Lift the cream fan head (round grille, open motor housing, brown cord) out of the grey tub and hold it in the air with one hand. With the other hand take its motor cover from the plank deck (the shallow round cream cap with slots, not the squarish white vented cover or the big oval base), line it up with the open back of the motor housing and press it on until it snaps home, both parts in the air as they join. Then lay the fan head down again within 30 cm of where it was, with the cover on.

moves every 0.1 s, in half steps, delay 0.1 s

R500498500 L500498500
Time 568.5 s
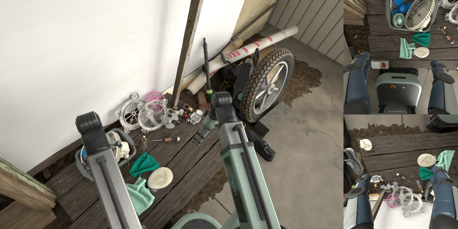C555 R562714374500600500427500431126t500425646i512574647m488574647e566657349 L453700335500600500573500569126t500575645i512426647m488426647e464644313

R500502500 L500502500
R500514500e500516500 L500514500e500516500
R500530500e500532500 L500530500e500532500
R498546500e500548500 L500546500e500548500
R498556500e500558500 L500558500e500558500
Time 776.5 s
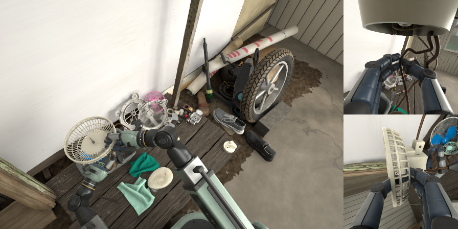C555 R458681341412546513546589495000t500508638i512520650m488519650e527663316 L455715351540481590588479457000t500507646i512492647m488495647e447722279

Li500507499
Lt500489495i500510496m500509496
Lt500475485i500521489m500520489
Lt500464474i500530482m500528482
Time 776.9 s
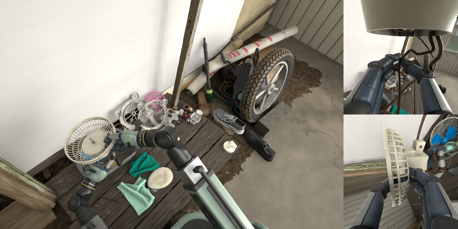C555 R458681341412546513546589495000t500507638i512519650m488519650e527663316 L455715351540481590588479457000t500504646i512495648m488499647e447722279

Lt500465473i500530481m500527482
Lt500468475m500525483
Lt500472478i500526484m500523485
Rt500524477
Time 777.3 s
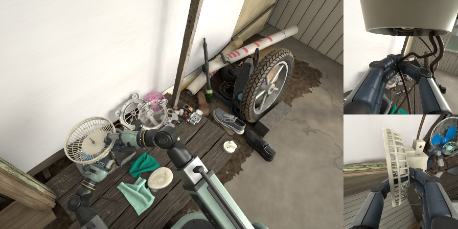C555 R458681341412546513546589495000t500507638i512519650m488519650e527663316 L455715352540481590588479457000t500497642i512501644m488505644e447722279

hold
hold
hold
hold
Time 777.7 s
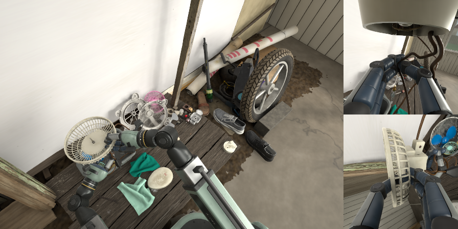C555 R458681341412546513546589495000t500508637i512520650m488519650e527663316 L455715352540481590588479457000t500497642i512501644m488505644e447722279

hold
hold
hold
hold
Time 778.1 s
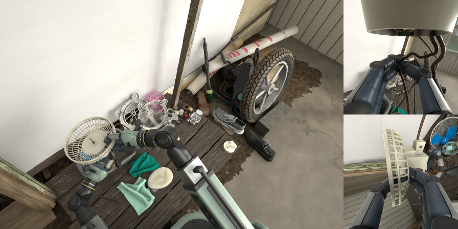C555 R458681341412546513546589495000t500507638i512519650m488519650e527663316 L455715352540481590588479457000t500497642i512501644m488505644e447722279

hold
hold
hold
hold
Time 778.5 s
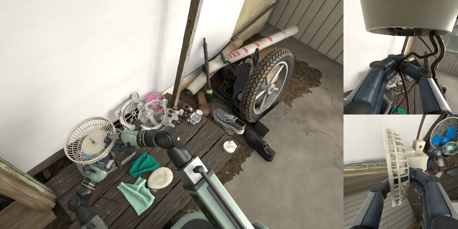C555 R458681341412546513546589495000t500507638i512519650m488519650e527663316 L455715352540481590588479457000t500497642i512501644m488505644e447722279

hold
hold
hold
hold
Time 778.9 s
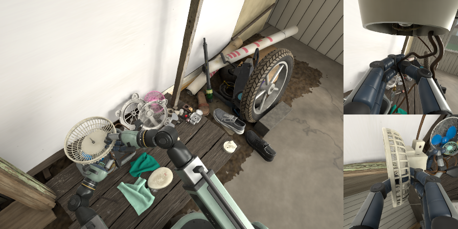C555 R458681341412546513546589495000t500508637i512520650m488519650e527663316 L455715352540481590588479457000t500497642i512501644m488505644e447722279

hold
hold
hold
hold
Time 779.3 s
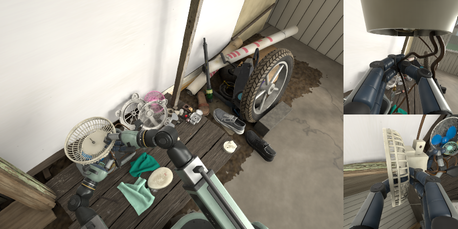C555 R458681341412546513546589495000t500507638i512519650m488519650e527663316 L455715352540481590588479457000t500496642i512501644m488505644e447722279

hold
hold
hold
hold
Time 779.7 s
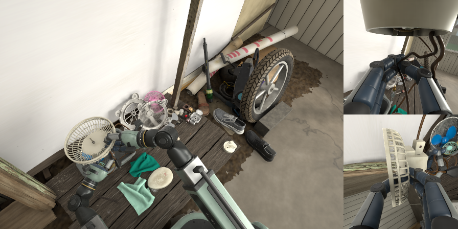C555 R458681341412546513546589495000t500507638i512519650m488519650e527663316 L455715352540481590588479457000t500496642i512501644m488505644e447722279

hold
hold
hold
hold
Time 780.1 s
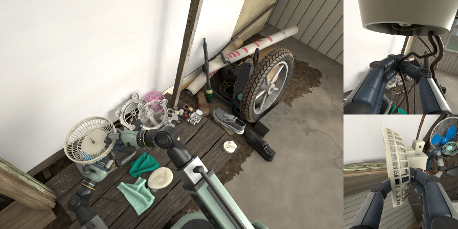C555 R458681341412546513546589495000t500508637i512520650m488519650e527663316 L455715352540481590588479457000t500496642i512501644m488505643e447722279

hold
hold
hold
hold
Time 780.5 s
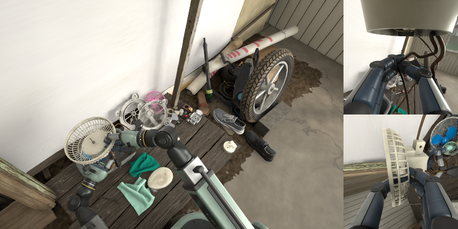C555 R458681341412546513546589495000t500507638i512519650m488519650e527663316 L455715352540481590588479457000t500496642i512501644m488505643e447722279

hold
hold
hold
hold
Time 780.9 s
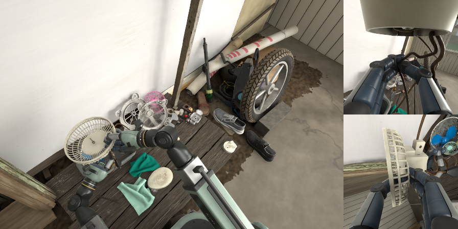C555 R458681341412546513546589495000t500507638i512519650m488519650e527663316 L455715352540481590588479457000t500496642i512501644m488505643e447722279

hold
hold
hold
hold
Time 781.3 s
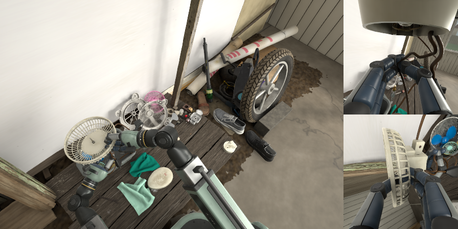C555 R458681341412546513546589495000t500508637i512520650m488519650e527663316 L455715352540481590588479457000t500496642i512501644m488505643e447722279

L503502497502498499500
L504508493505496497500
L507518487507494496500
L508524483509492496500
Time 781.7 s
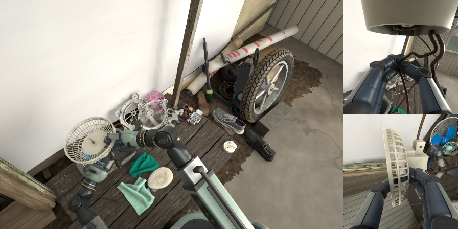C555 R458681341412546513546589495000t500507638i512519650m488519650e527663316 L455716351538479590588479458000t500496642i512501644m488505643e449724277

L508528481512492494500
L509528479513490495500
L509524478514490493500
L512520476514488493500m500521486
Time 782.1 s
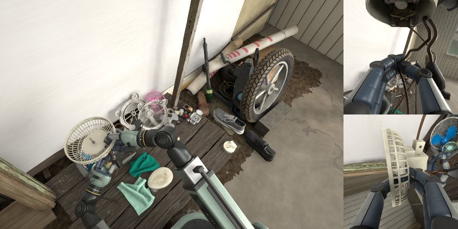C555 R458681341412546513546589495000t500507638i512519650m488519650e527663316 L457721347532471590590479461000t500496642i512501644m488505643e454732274

Rt500524476i500466484 L512518474514488493500
L515518473513488495500
L512514476513490497500
L508510481509492496500
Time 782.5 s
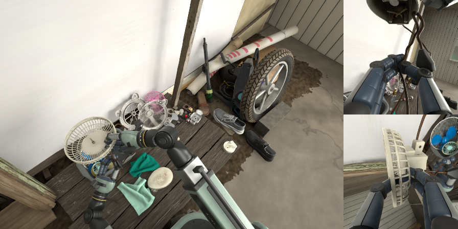C555 R458681341412546513546589495000t500508637i512520650m488519650e527663316 L459724343524462589591478466000t500496642i512501644m488505643e460738270

L505506489
L503504495502498499500
hold
hold
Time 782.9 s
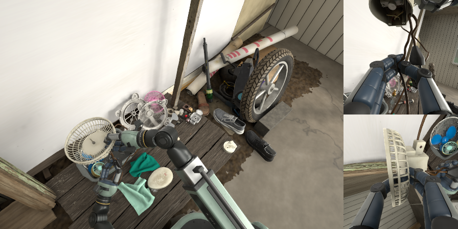C555 R458681341412546513546589495000t500507637i512520650m488519650e527663316 L459725341521459589592478468000t500496642i512501644m488505643e462740269

L500500500
hold
hold
hold
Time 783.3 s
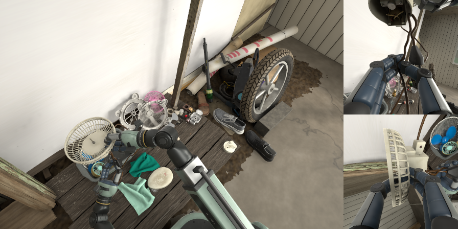C555 R458681341412546513546589495000t500507637i512520650m488519650e527663316 L460725341521459589592478468000t500496642i512501644m488505643e462740269

hold
hold
hold
hold
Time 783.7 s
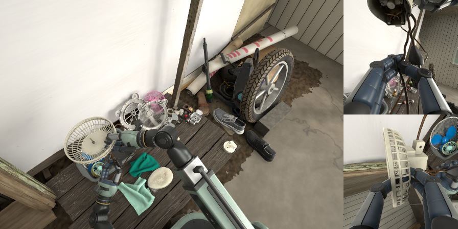C555 R458681341412546513546589495000t500507637i512520650m488519650e527663316 L460725341521459589592478468000t500496642i512501644m488505643e462740269

hold
hold
hold
hold
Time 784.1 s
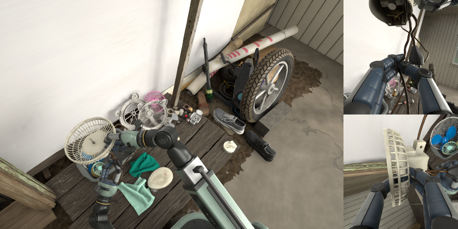C555 R458681341412546513546589495000t500507637i512520650m488519650e527663316 L460725341521459589592478468000t500496642i512501644m488505643e462740269

hold
hold
L500506500504498499500
L502512500509498498500
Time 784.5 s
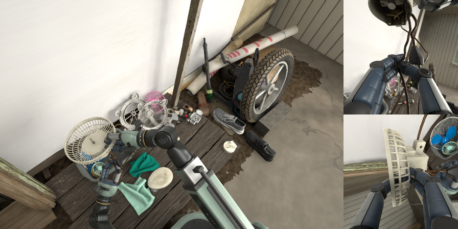C555 R458681341412546513546589495000t500508637i512520650m488519650e527663316 L459725341521458589592478468000t500496642i512501644m488505643e462741269

L504518501513498497500
L504520501515498495500
L503522503513496495500
Rt500516489i500461480m500461480 L502522500512496494500
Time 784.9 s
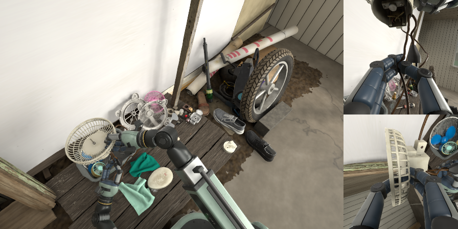C555 R458681341413547513547588495000t500508637i512521650m488520650e527663316 L460727341518451585592478468000t500496642i512501645m488505643e463747272

hold
L500516498504498499500
L502514499502500500500
hold
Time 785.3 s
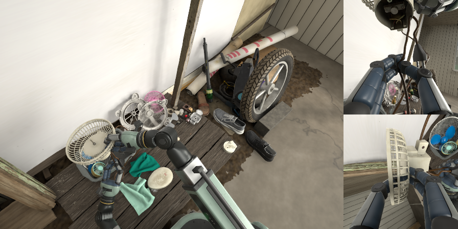C555 R458682341413547513547588495000t500507639i512521650m488520650e527663316 L460728341516447583592478469000t500496642i512501645m488505643e464749273

hold
hold
hold
Rt500517486
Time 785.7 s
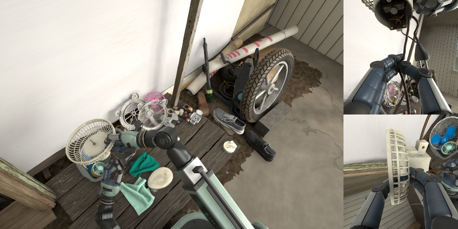C555 R458682341413547513547588495000t500508639i512522650m488520650e527663316 L460728341516447583592478468000t500496642i512501645m488505643e464749273

hold
hold
hold
hold
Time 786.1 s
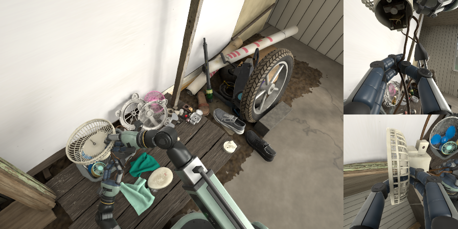C555 R458682341413547513547588495000t500508639i512522650m488521650e527663316 L460728341516447583592478468000t500496642i512501645m488505643e464749273

L500518500
L502520500
L502524499
L502524499
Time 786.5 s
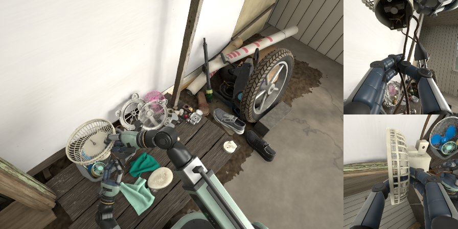C555 R458682341413547513547588495000t500508639i512522650m488521650e527663316 L460728341516446583592478468000t500496642i512501645m488505643e464750273

hold
hold
L500516498
Lt500479483i500518488m500515490
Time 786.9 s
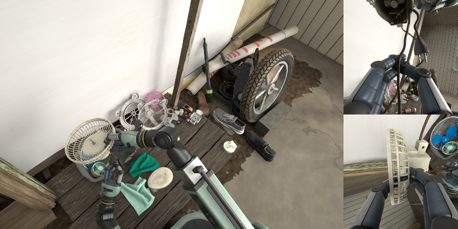C555 R458680341412546513546589495000t500507639i512519650m488518650e527662316 L460731341516447583592478468000t500490639i512508641m488511640e464752273

Ri500464481m500464481 Lt500481484
Lt500482486
Lt500483486
hold
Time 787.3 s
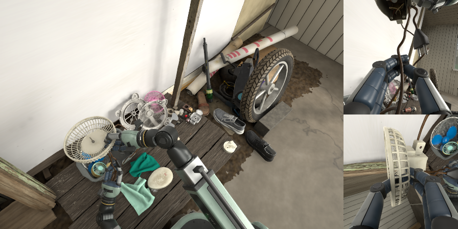C555 R458680341412546513546589495000t500507638i512519650m488518650e527663316 L460732341516447583592478468000t500488638i512508641m488511641e464752273

hold
hold
hold
hold
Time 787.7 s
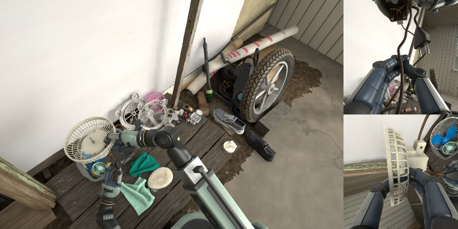C555 R458680341412546513546589495000t500506639i512519649m488517649e527663316 L460732341516447583592478468000t500488638i512509641m488511641e464752273

hold
hold
hold
hold
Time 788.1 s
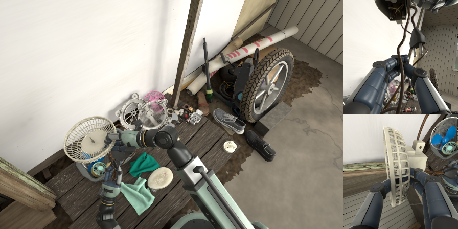C555 R458680341412546513546589495000t500507638i512519649m488518650e527663316 L460732341516447583592478468000t500487638i512509641m488511641e464752273

hold
hold
hold
Lt500483485
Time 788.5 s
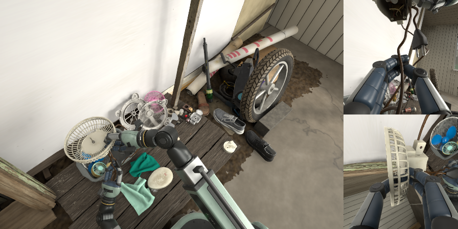C555 R458681341412546513546589495000t500506639i512519649m488517649e527663316 L460732341516447583592478468000t500488638i512509641m488511641e464752273

hold
Lt500483487
Lt500484487
hold
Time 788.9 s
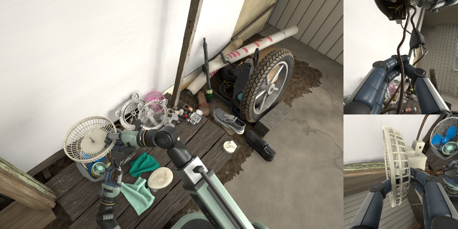C555 R458681341412546513546589495000t500507638i512519649m488518650e527663316 L460732341516447583592478468000t500487638i512509641m488511641e464752273

hold
hold
hold
Lt500484486
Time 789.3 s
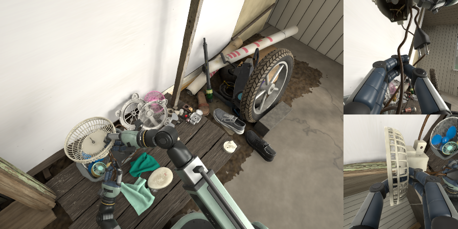C555 R458681341412546513546589495000t500505639i512518649m488517649e527663316 L460732341516447583592478468000t500487638i512509641m488511641e464752273

hold
hold
hold
Lt500483485
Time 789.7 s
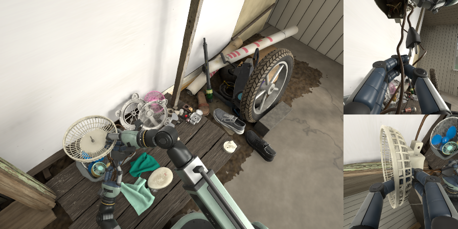C555 R458680341412546513546589495000t500508637i512519649m488517650e527663316 L460732341516447583592478468000t500487638i512509641m488511641e464752273

hold
Lt500484487
Rt500521485i500465482m500466482 Lt500484487
hold
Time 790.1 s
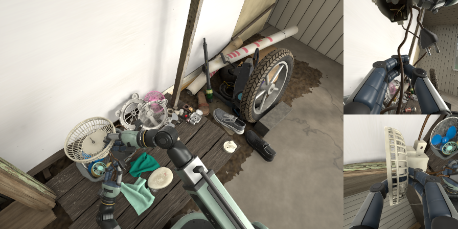C555 R458681341412546513546589495000t500506639i512519649m488517649e527663316 L460732341516447583592478468000t500487638i512509641m488511641e464752273

hold
hold
hold
Lt500483486
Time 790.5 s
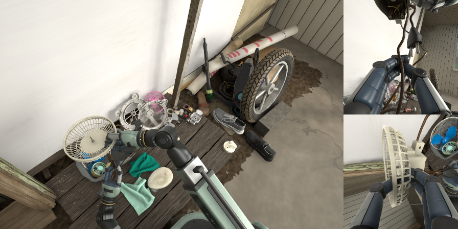C555 R458680341412546513546589495000t500506639i512519650m488517649e527663316 L460732341516447583592478468000t500487638i512509641m488511641e464752273

hold
hold
Lt500483485
hold
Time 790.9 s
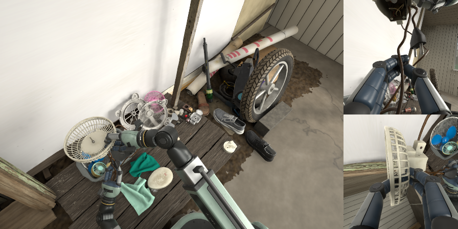C555 R458680341412546513546589495000t500507639i512519650m488517649e527663316 L460732341516447583592478468000t500487639i512509641m488511641e464752273

hold
Lt500484486
hold
hold
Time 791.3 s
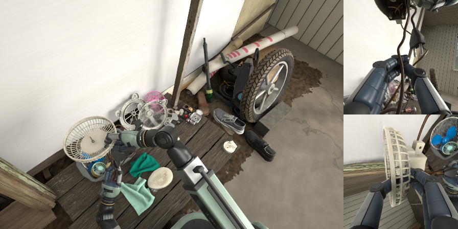C555 R458680341412546513546589495000t500506639i512519649m488517649e527663316 L460732341516447583592478468000t500487638i512509641m488511641e464752273

hold
hold
hold
hold
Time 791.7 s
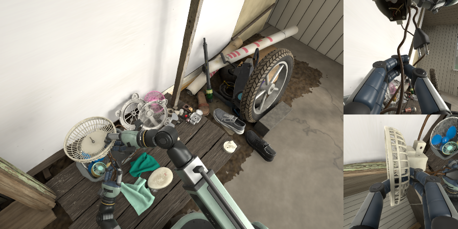C555 R458681341412546513546589495000t500507639i512519650m488517649e527663316 L460732341516447583592478468000t500487638i512509641m488511641e464752273

hold
hold
hold
hold
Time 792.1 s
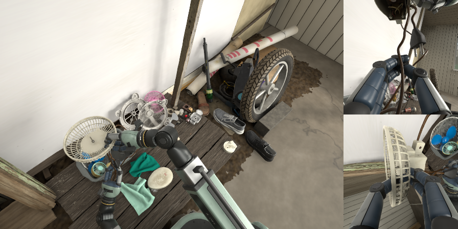C555 R458681341412546513546589495000t500505639i512519649m488517649e527663316 L460732341516447583592478468000t500487638i512509641m488511641e464752273

hold
hold
Lt500484487
hold
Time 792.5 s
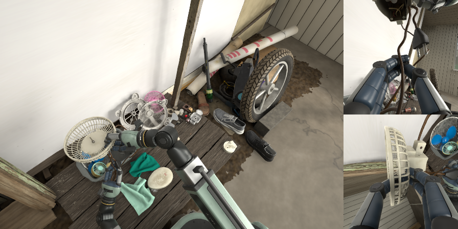C555 R458681341412546513546589495000t500507639i512519649m488517649e527663316 L460732341516447583592478468000t500487637i512509641m488511641e464752273

hold
hold
hold
hold
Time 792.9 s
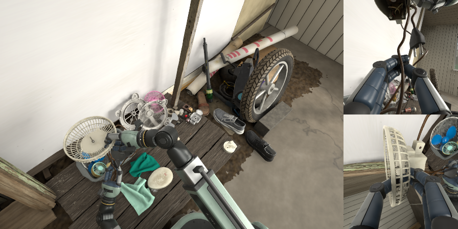C555 R458681341412546513546589495000t500505639i512519649m488517649e527663316 L460732341516447583592478468000t500487638i512509641m488511641e464752273

Rt500521483 Lt500483486
hold
hold
Lt500483485
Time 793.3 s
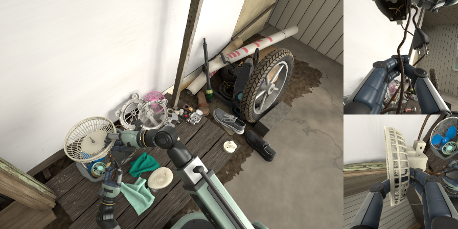C555 R458681341412546513546589495000t500507638i512519649m488517649e527663316 L460732341516447583592478468000t500487639i512509641m488511641e464752273

hold
Lt500484486
hold
hold
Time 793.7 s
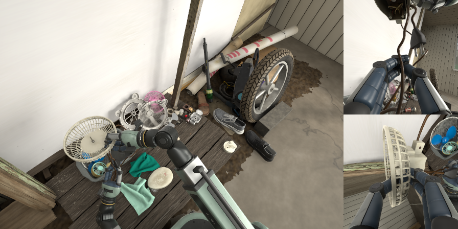C555 R458681341412546513546589495000t500505639i512519649m488517649e527663316 L460732341516447583592478468000t500487638i512509641m488511641e464752273

hold
hold
hold
hold
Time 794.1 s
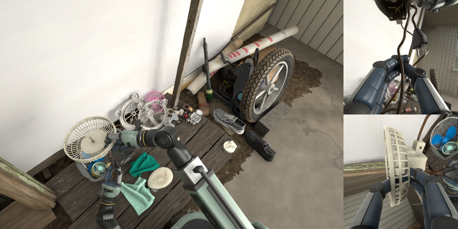C555 R458681341412546513546589495000t500506638i512519649m488517649e527663316 L460732341516447583592478468000t500487638i512509641m488511641e464752273

hold
hold
hold
hold
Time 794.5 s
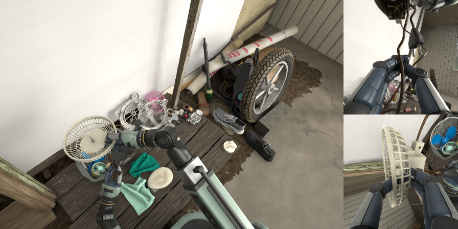C555 R458681341412546513546589495000t500506638i512519649m488517649e527663316 L460732341516447583592478468000t500487638i512509641m488511641e464752273

hold
hold
Lt500484487
hold
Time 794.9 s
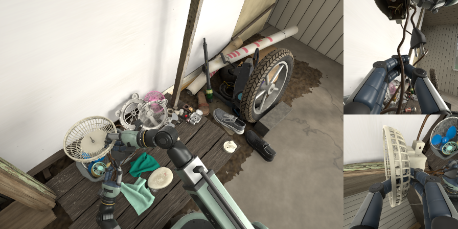C555 R458681341412546513546589495000t500507638i512519649m488517649e527663316 L460732341516447583592478468000t500487637i512510641m488511641e464752273

hold
hold
hold
hold
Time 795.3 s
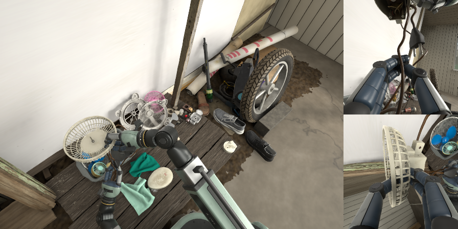C555 R458681341412546513546589495000t500505639i512518649m488517649e527663316 L460732341516447583592478468000t500487638i512509641m488511641e464752273

hold
hold
Lt500483486
Lt500483485
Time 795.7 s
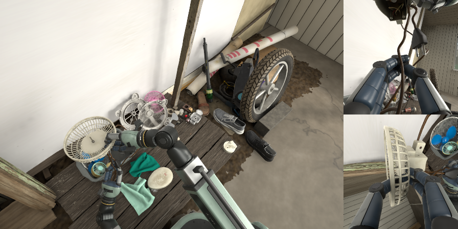C555 R458681341412546513546589495000t500506638i512519649m488517649e527663316 L460732341516447583592478468000t500487638i512509641m488511641e464752273

hold
Lt500484487
Lt500484487
hold
